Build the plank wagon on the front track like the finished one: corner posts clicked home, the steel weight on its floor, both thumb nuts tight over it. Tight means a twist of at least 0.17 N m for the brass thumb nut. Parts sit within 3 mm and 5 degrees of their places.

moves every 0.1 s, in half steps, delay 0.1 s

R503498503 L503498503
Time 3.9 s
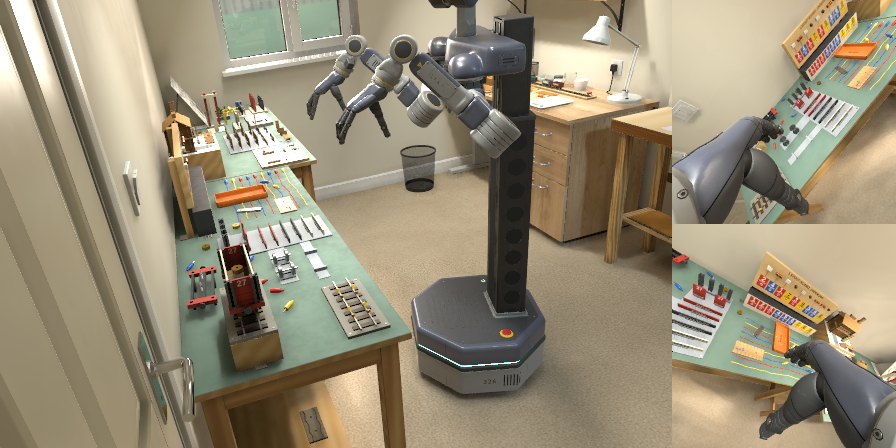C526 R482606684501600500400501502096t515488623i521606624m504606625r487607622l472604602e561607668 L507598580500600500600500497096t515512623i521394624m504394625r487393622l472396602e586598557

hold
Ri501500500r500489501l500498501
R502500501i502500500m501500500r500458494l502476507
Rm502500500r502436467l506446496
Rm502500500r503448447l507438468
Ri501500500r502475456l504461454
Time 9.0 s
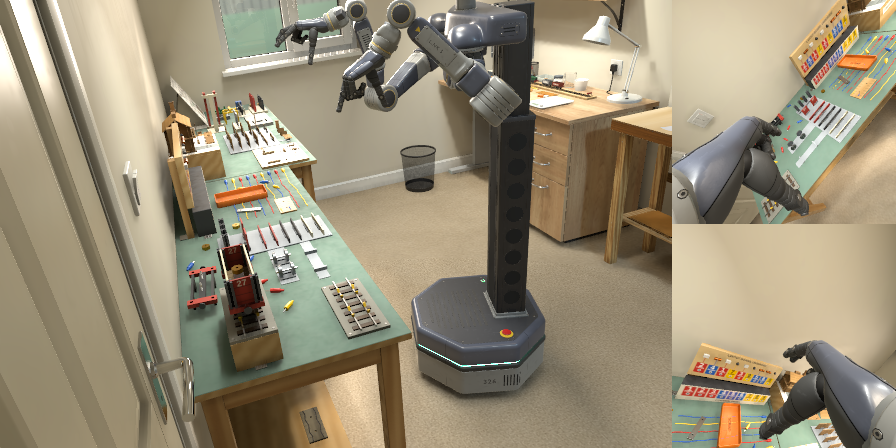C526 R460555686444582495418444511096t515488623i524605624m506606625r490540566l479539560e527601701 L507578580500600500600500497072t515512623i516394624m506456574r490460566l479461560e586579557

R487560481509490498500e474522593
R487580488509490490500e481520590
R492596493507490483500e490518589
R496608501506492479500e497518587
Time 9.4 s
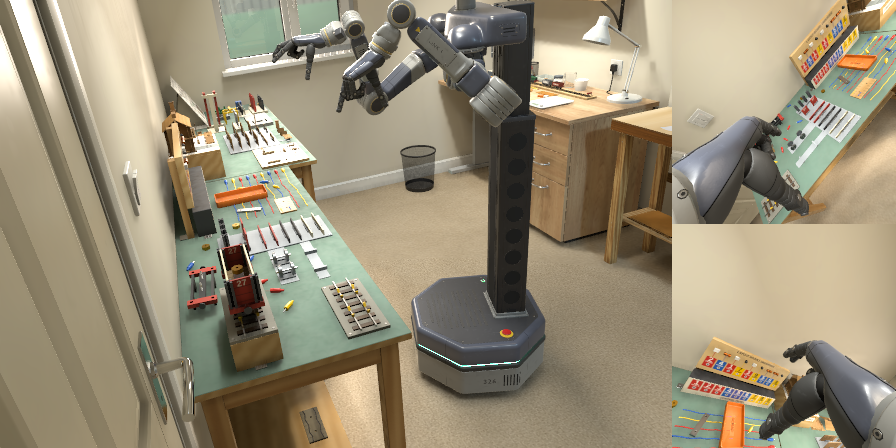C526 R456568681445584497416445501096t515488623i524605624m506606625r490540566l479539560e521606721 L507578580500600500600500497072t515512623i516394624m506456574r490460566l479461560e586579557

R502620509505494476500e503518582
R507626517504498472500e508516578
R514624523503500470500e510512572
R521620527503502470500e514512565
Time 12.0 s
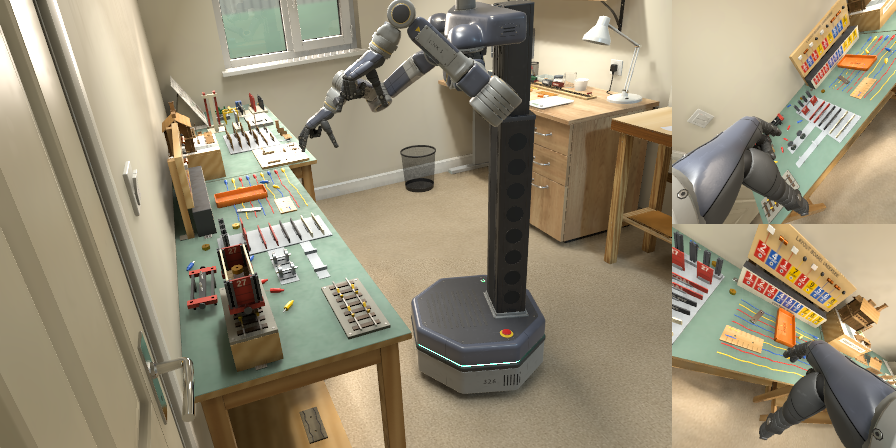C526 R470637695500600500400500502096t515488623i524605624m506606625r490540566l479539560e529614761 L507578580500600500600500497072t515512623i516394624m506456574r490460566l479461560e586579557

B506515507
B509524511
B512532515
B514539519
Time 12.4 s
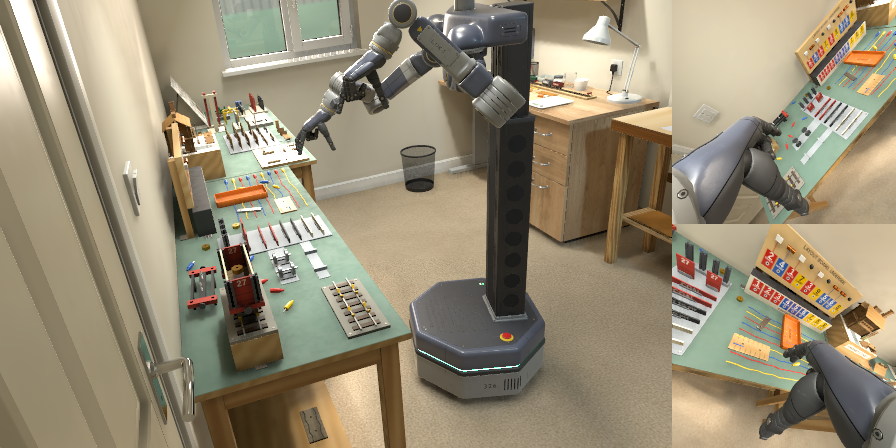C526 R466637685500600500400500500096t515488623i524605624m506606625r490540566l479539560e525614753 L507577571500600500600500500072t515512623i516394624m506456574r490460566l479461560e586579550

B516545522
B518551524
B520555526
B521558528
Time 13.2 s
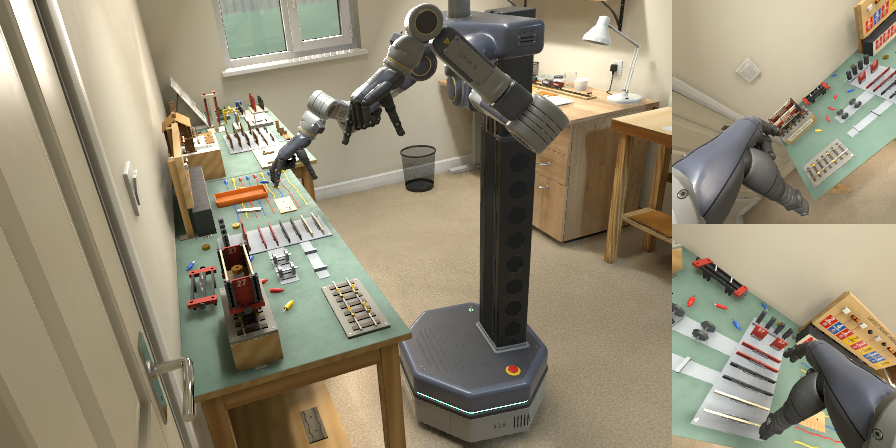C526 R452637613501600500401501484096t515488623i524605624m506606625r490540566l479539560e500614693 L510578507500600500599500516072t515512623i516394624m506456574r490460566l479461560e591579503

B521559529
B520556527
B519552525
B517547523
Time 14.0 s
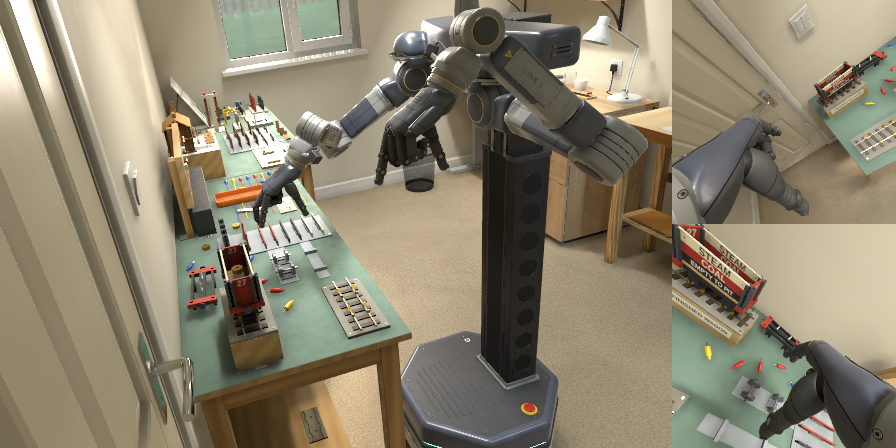C526 R449637549500600500405501470096t515488623i524605624m506606625r490540566l479539560e485614633 L522578452500600501595500530072t515512623i516394624m506456574r490460566l479461560e604579458

B504511505
hold
hold
hold
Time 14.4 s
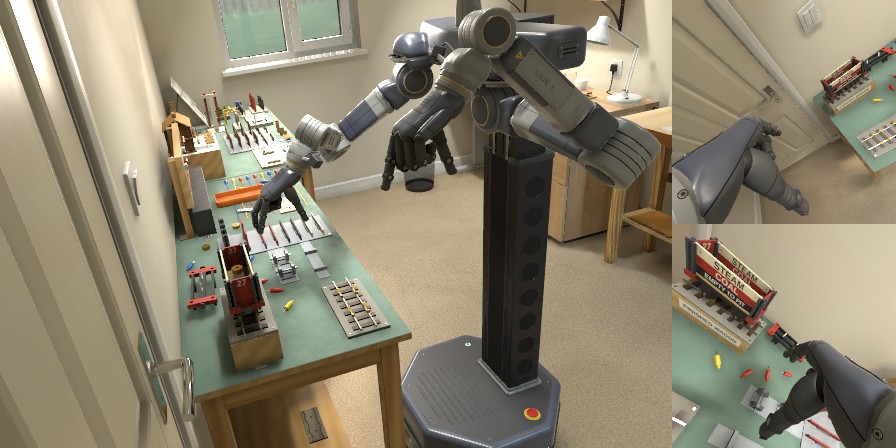C526 R450637543500600500405501469096t515488623i524605624m506606625r490540566l479539560e484614625 L524578448500600500595500531072t515512623i516394624m506456574r490460566l479461560e606579452

hold
hold
R500494500t500502501i500496501m500498500 L499518496503504503500t500498501i500502501
R501492504t500510501i500486501m500489500 L495536496505510506500t500490501i500510501
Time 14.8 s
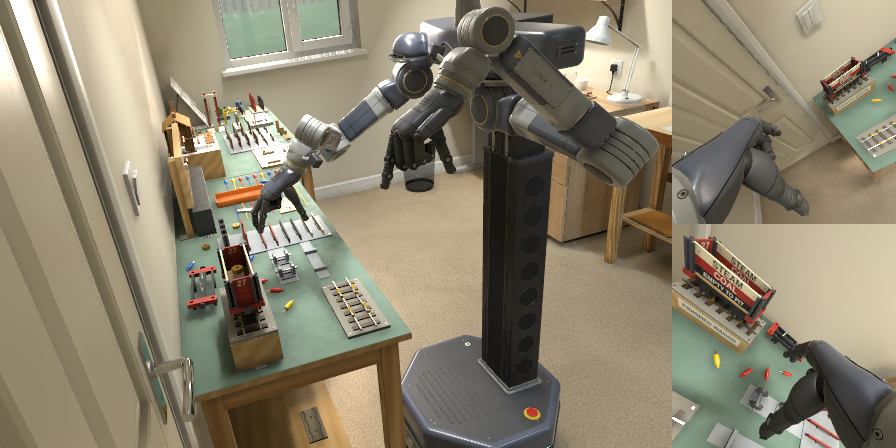C526 R450637544501600500405501469096t515488623i524605624m506606625r490540566l479539560e484614625 L523578448500600501595500531072t515512623i516395624m506456574r490460566l479461560e606579452

R500500506t500511501i500486501m500488500 L490560493507516506500t500488501i500511501
R498512508t500513501i500489500m500488500 L485578487510520509500t500487501i500513501
R497526510500502500500t500512500i500490500m500488500 L482590484514522510500i499513500e499582525
R497536510t500511500i500496500m500489500 L482594484514524510500i500513500e496578528
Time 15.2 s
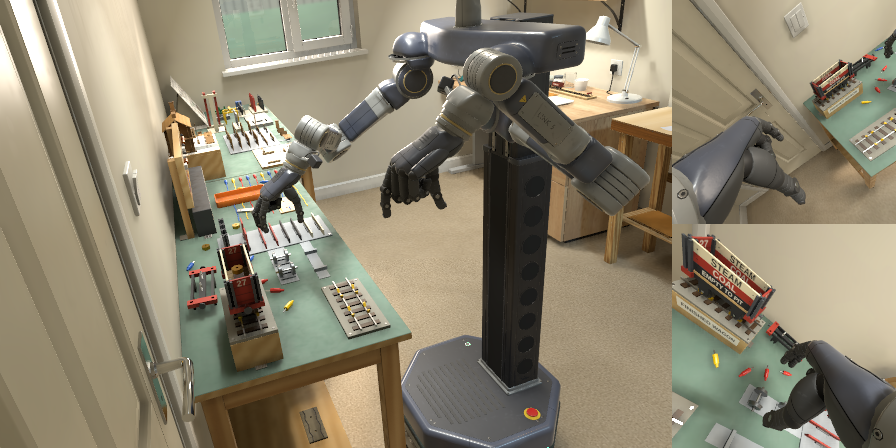C526 R449638544500600500405500469075t515501625i524590626m506593625r490540566l479539560e484614626 L520593445494600508598504518051t515498627i516408625m506456574r490460566l479461560e605592455

R495546511t500505500i500496500m500495500 L484594485511524512500t500497498i500511500e489572528
R493554515i500500499 L482594484511524512500t500492499i500512500e486564527
R493556515500502500500t500512499i500493499m500495499r500500498l500500499 L482592484511524512500t500490500i500511500e480554523
R492554514t500502500i500498500m500498500r500500499l501500500 L482592484511524512500t500489500i500505500e475546520
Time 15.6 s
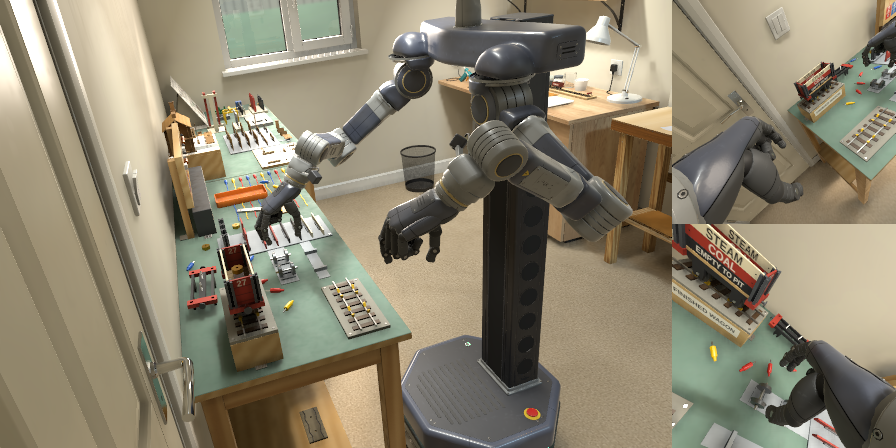C526 R448649547501600500405501469062t515508625i524585625m506585625r490540566l479539560e488619629 L516614441489597520599511501036t515492624i515424626m506456574r490460566l479461560e604608461

R494550513499502502500t500513499i500493500m500492499r500500499l500500499 L482594484511522512500t500489500i500504500e472538517
R497544510t500496500i500502500m500501500r500500501l500500501 L482592484512522510500t500490500e468528509
R498536508t500496500i500502500 L486582485510520509500t500497500i500507499e466518502
R499530504 L488568490508518509500t502480495i503524493m500500498r500499498l500500498e467510498
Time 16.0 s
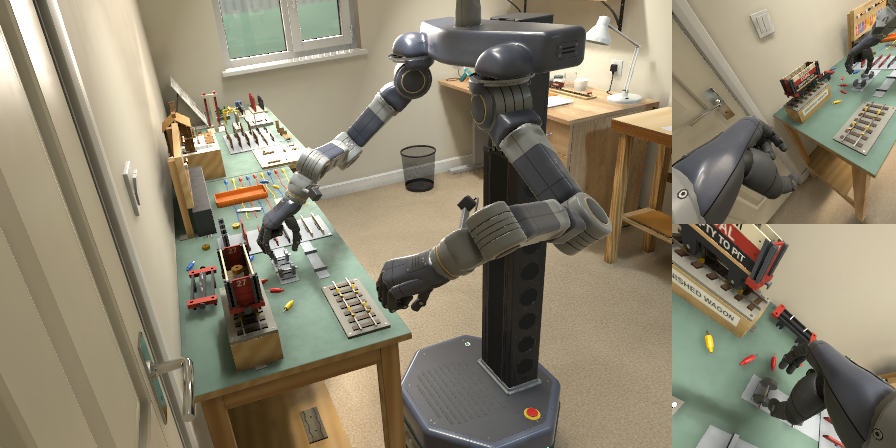C526 R446660549500600500404500471050t515516624i524581625m506581625r490540566l478539559e492623631 L511635438486594531597520485021t515479625i515429626m506457574r490460566l479461560e598617465

R501520502 L492550493507514506500t500497499i500504499m500500501r500499500l500500499e474504496
R503512503 L495532496503508503500t501480495i502514496m500500498r500500498l500500498
R501506502 L498512499501504502500t499507502i498486503m500500501r500500501l500500501
hold
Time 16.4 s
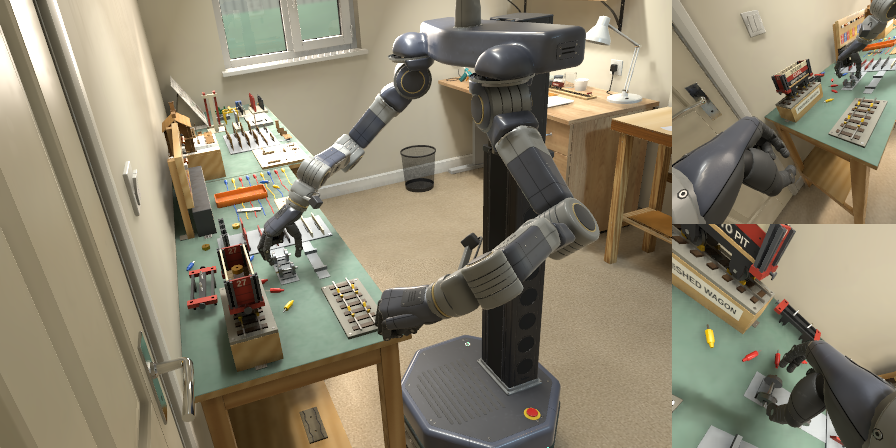C526 R446664549500600500404500471057t515511624i524583625m506583625r490540566l478539560e494625632 L509645436485592537594524478001t516466622i517444622m506457573r490460565l479461558e592618464

L501498502i498487503
hold
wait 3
L503496505
hold
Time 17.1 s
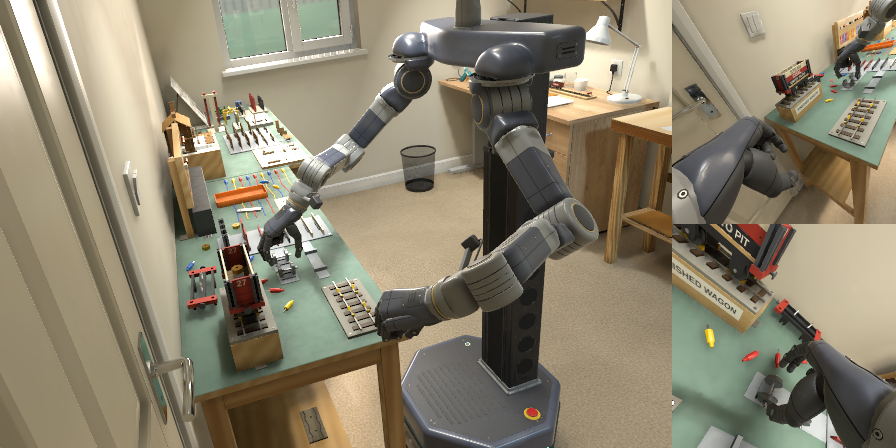C526 R446664549500600500404500471057t515511624i524583625m506583625r490540566l478539560e494625632 L509645436485592537594525478017t515476624i515431625m506457574r490460566l478461560e592618464

hold
hold
R500512506498502499500
R500526508
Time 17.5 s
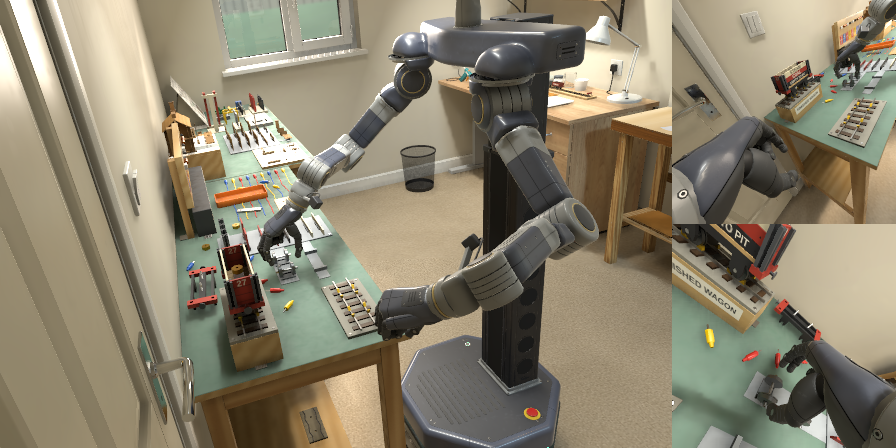C526 R446665549500600500404500471057t515511624i524583625m506583625r490540566l478539560e494625632 L509645437485592537594525478018t515476624i515431625m506457574r490460566l478461560e592618464

R502530507
R503526503
R501514502
hold
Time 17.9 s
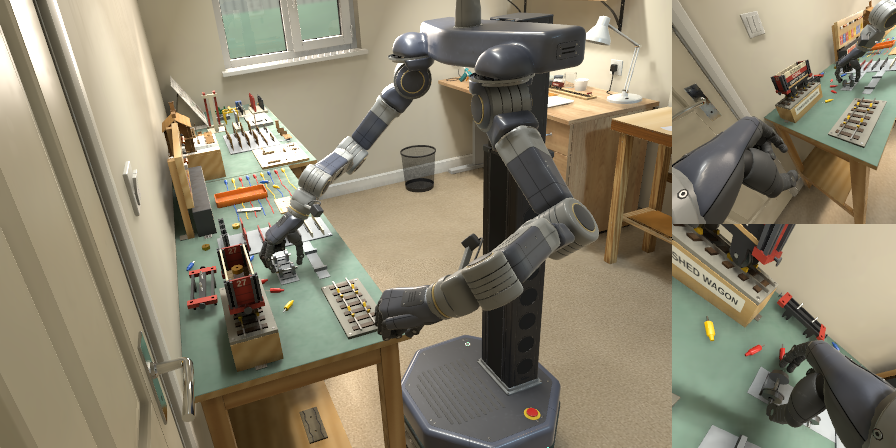C526 R446671549500600500404500471057t515511624i524583625m506583625r490540566l478539560e496628632 L509645437485592537594525478018t515476624i515431625m506457574r490460566l478461560e592618464

hold
Rt500505500i500496500m500496500
Rt500506500i500495500
Ri500495500m500495500
Rt500504500i500495500m500496500
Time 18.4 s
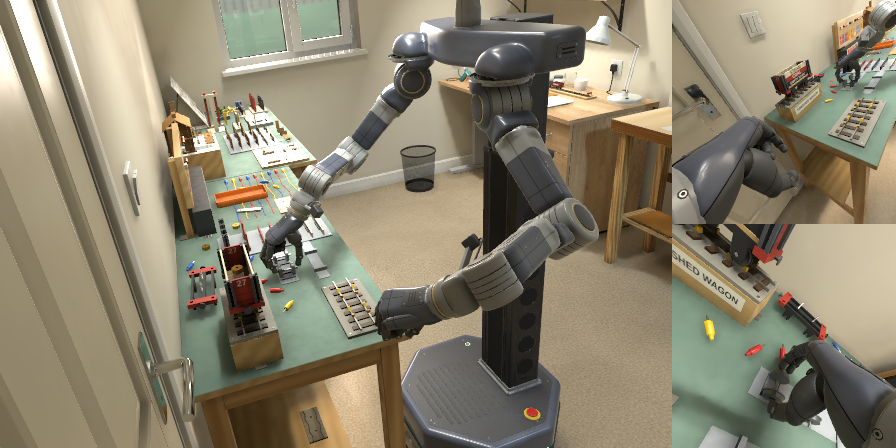C526 R446671549500600500404500471049t515515624i524579625m506580625r490540566l478539560e496628633 L509645437485592537594525478018t515476624i515431625m506457574r490460566l478461560e592618464

Rt500504500i500495500m500496500
Ri500495500m500496500
Rt500504500i500495500m500496500
Rt500504500i500499500m500496500
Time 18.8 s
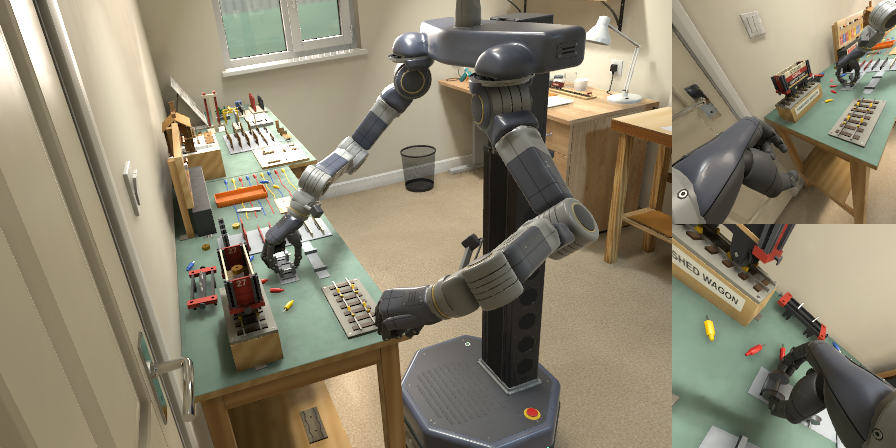C526 R446671549500600500404500471041t515519624i524574625m506575625r490540566l478539560e496628632 L509645437485592537594525478018t515476624i515431625m506457574r490460566l478461560e592618464

Rt500499500i500501500m500496500
Rt500504500i500498500m500499500l501500499
Rt500510498i500495499m500497499r500500498l501500498
Rt501516497i499492499m500495499r500500497l501500497
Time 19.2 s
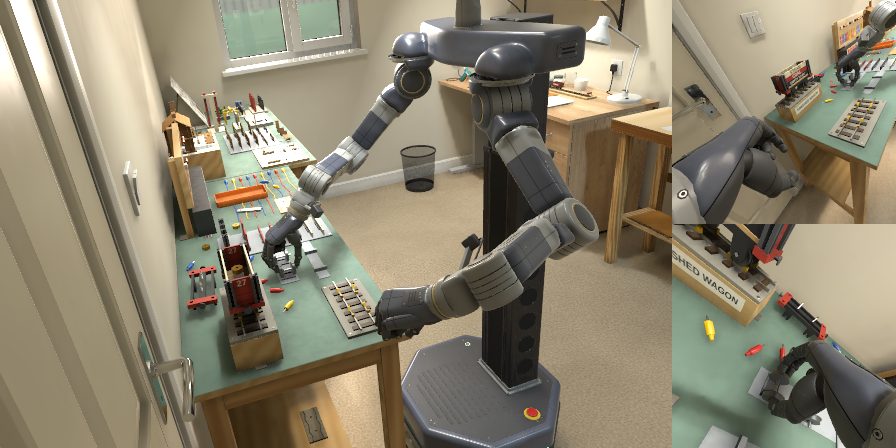C526 R446671549500600500404500471039t515519625i524573625m506573625r490540566l479539559e496628632 L509645437485592537594525478018t515476624i515431625m506457574r490460566l478461560e592618464

R501496502m500494498
R501482502t501515497i499491499m500492498r500500497l501500497
R502466501r500500497e484484499
R509452492l500500498
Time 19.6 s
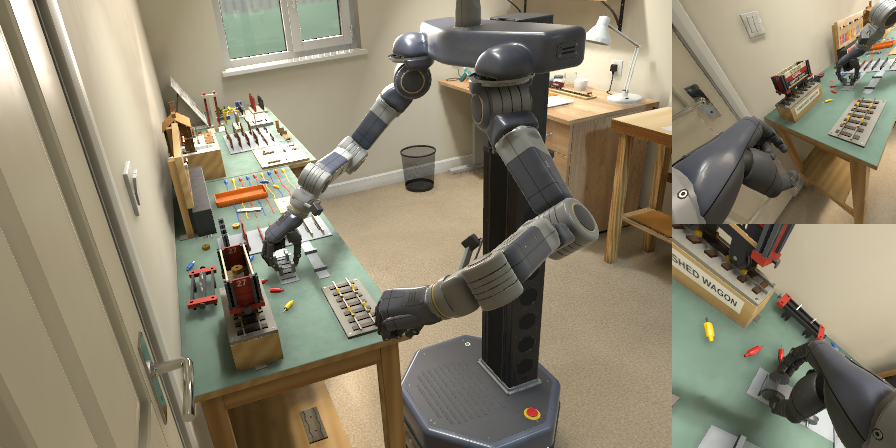C526 R446668549500600500404500472037t515521624i524573626m506573625r490540563l479539556e496627633 L509645437485592537594525478018t515476624i515431625m506457574r490460566l478461560e592618464

R520448481i499492498m500493498r500500497l500500498
R539460461
R553476443r500501497l500501498
R562486431e487488438
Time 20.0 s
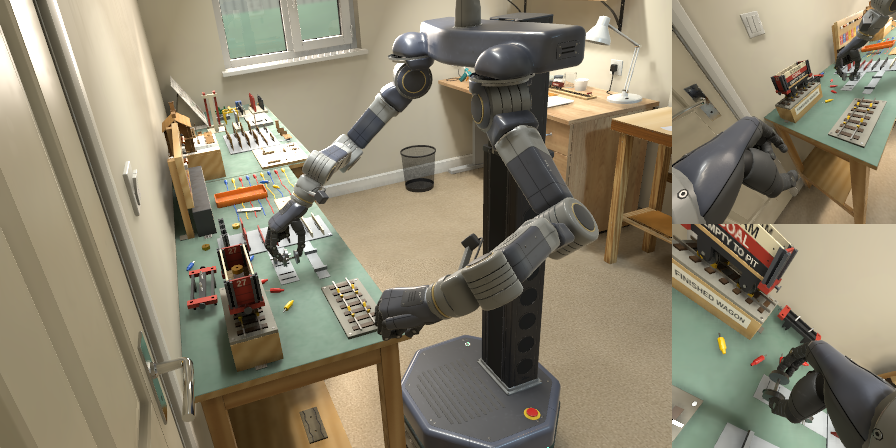C526 R452659543500600500404500471037t515520624i524572625m506573625r490540559l479539554e492624629 L509645437485592537594525478018t515476624i515431625m506457574r490460566l478461560e592618464

R568490426e488486430
R569490424r500501498l500501498e493486425
R569490424501498498500e501486421
R569488424e506484418
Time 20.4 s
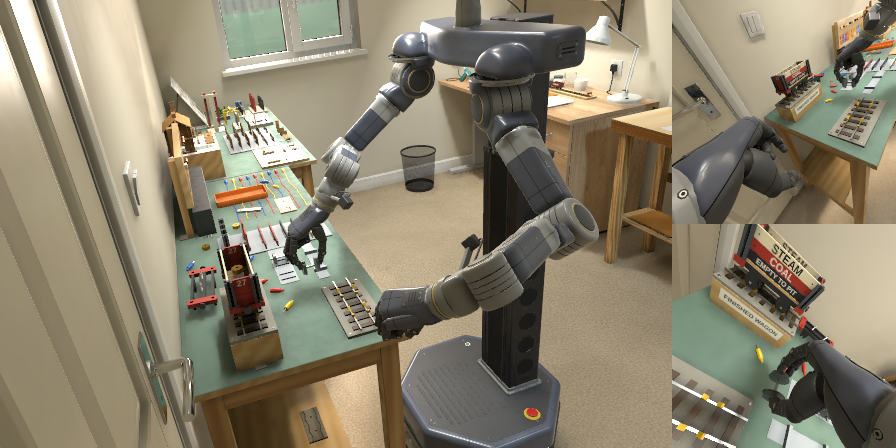C526 R466657526500600500404500471037t515520624i524572625m506573625r490541557l478541552e490622614 L509645436485592537594525478018t515476624i515431625m506457574r490460566l478461560e592618464

R570490425r500502499l500501499e510482417
R570490425e516478417
R568490426e522478419
R562494433498500501500e526480426 L501498502
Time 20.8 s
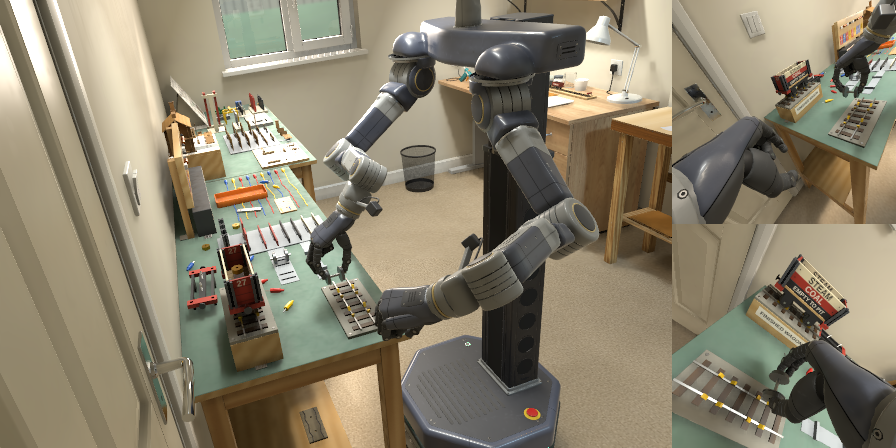C526 R482655509501600501404501471037t515520624i524572625m506573625r490543556l478542551e492618596 L509645436485592537594525478018t515476624i515431625m506457574r490460566l478461560e592618464

R553500443e527482439
R539518460
R523536478
R511540493
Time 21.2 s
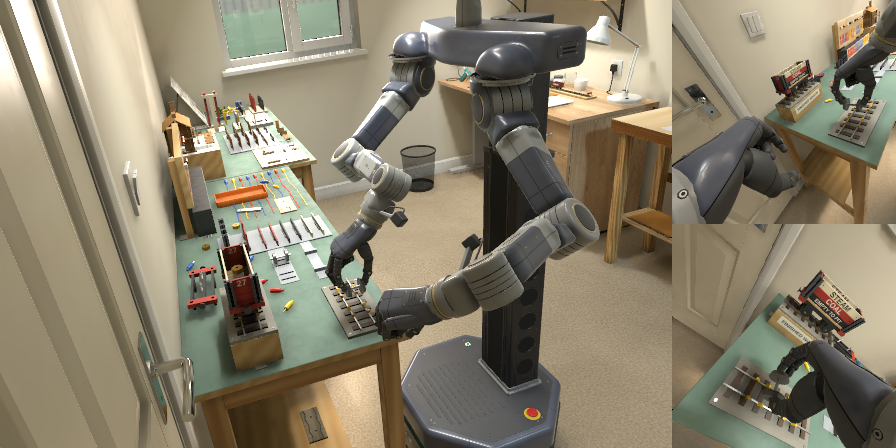C526 R492658497500600500404500471037t515520624i524572625m506573625r490543556l478542550e498614582 L509645436485592537594525478018t515476624i515431625m506457574r490460566l478461560e592618464

R504532499
R501518502
hold
hold
